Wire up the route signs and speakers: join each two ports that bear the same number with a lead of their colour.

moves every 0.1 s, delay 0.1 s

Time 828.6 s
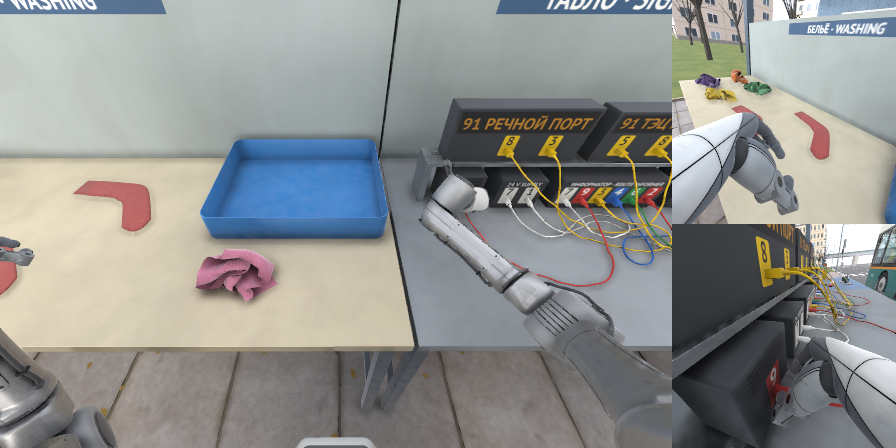C545 R598643413499579561600499503000t518539621i519562622m507548568r489546560e598613298 L360595329528577558590500457015t516472622i518427624m507453580r489456571e398635260 E500546

R500498499t500499500i500500501
R501491492i500501500
R501483485t500499500
R500475472t500499500i500501499
R501470461t500498500i500503500m500499504r500499504e519503481
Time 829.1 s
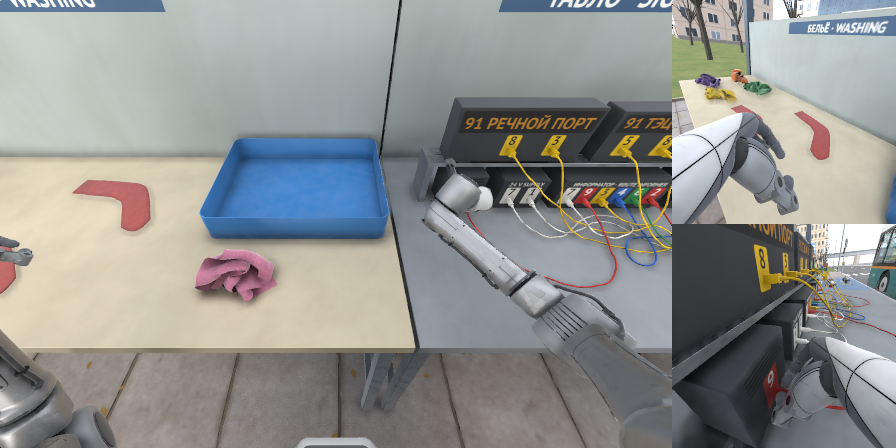C546 R598639408498579561600500503001t518538621i519563623m507548568r489546560e602613294 L360595328528577558590500457015t516472622i518427624m507453580r489456571e398634258 E500546

R502466453t499494501i499506501m500498507r500499506e522503477
R501463449t499491501i499508501m500498508r500499506e521502477
R500459449t499493501i499507501m499500507r500499506e519500480
R500456451m499501505r500498505e516497486
R501457455e513496491
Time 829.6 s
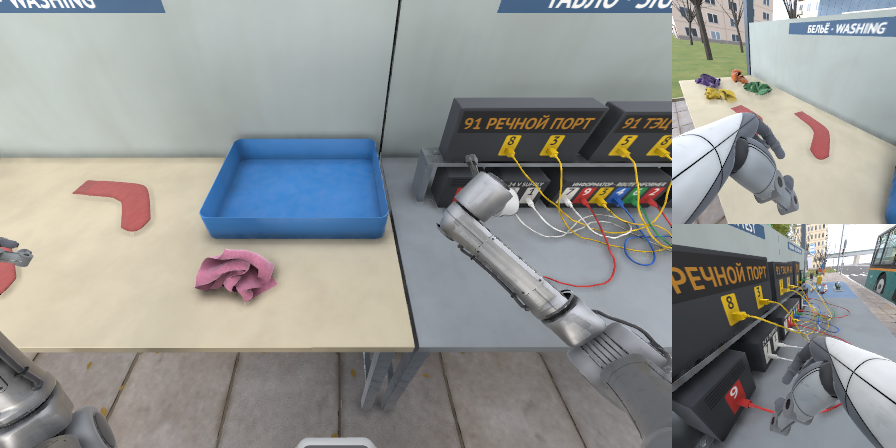C546 R598621385498579562600500503012t516530622i518571624m507546576r489545567e613615282 L360595328528577558590500457015t516472622i518427624m507453580r489456571e398634259 E500546

R500459461m500500502e504500495
R499468471500500499500r500500501e466526500
R499479480e430545504
R500492488499501500500e442534504
R501498494e475512502
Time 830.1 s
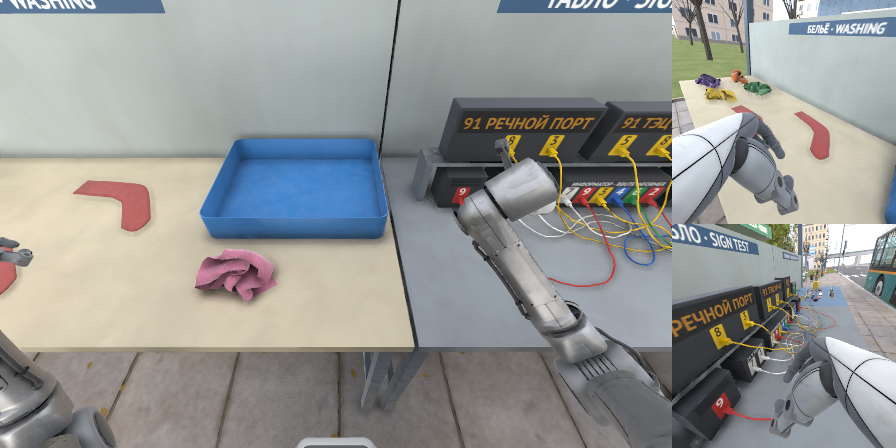C546 R598603368498578562600500504014t516529622i518573624m507547580r489543571e602624280 L360595328528577558590500457015t516472622i518427624m507453580r489456571e398634259 E500546

hold
hold
hold
R500500499
hold
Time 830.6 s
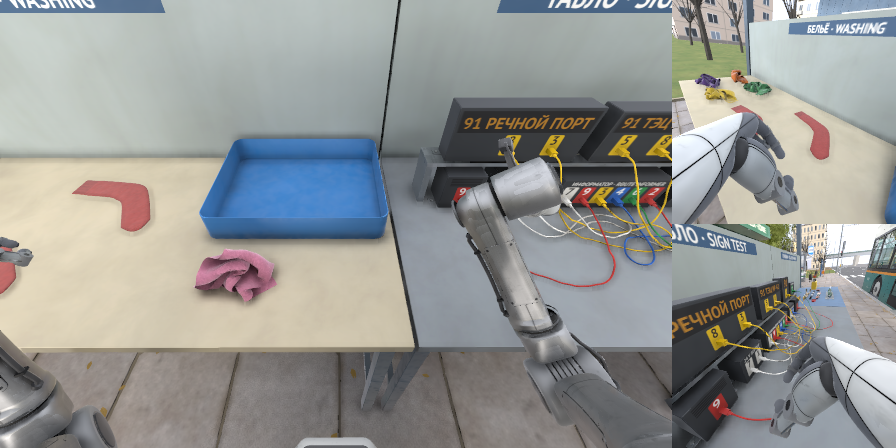C546 R598602367498579561600499503014t516529622i518573624m507547580r489543571e597627280 L360595328528577558590500457015t516472622i518427624m507453580r489456571e398634259 E500546

R500501499
hold
hold
hold
hold
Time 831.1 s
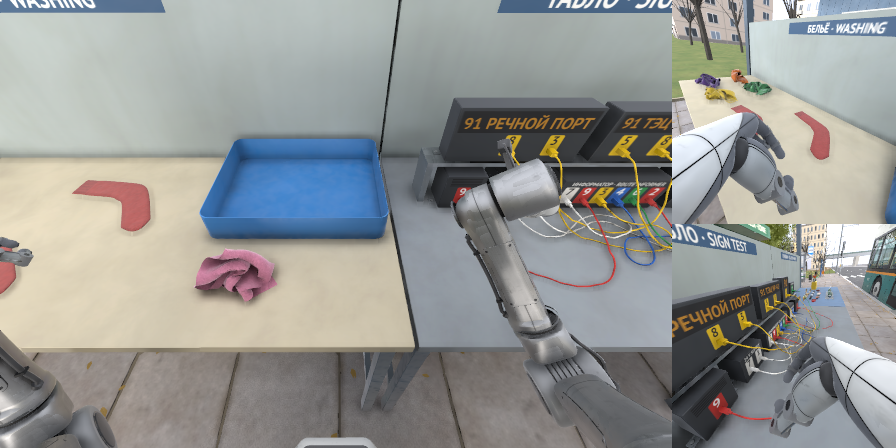C546 R598603367499579561600499503014t516529622i518573624m507547580r489543571e597627280 L360595328528577558590500457015t516472622i518427624m507453580r489456571e398634259 E500546

hold
hold
hold
hold
hold
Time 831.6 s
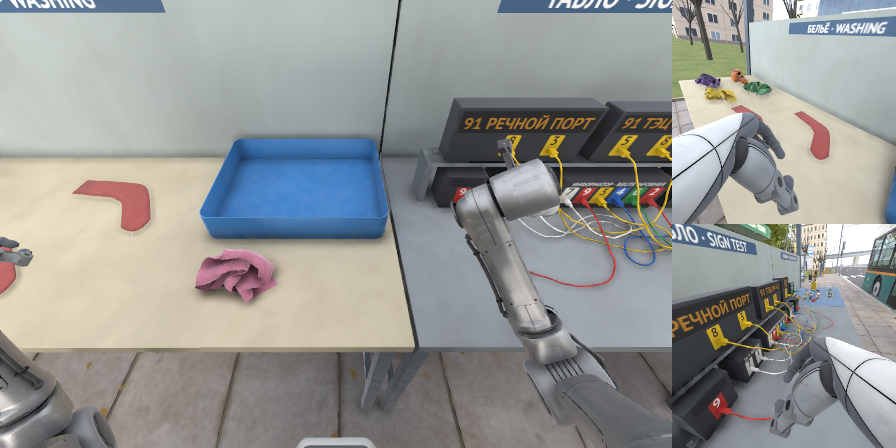C546 R598603367499579561600499503014t516529622i518573624m507547580r489543571e597627280 L360595328528577558590500457015t516472622i518427624m507453580r489456571e398634259 E500546

done
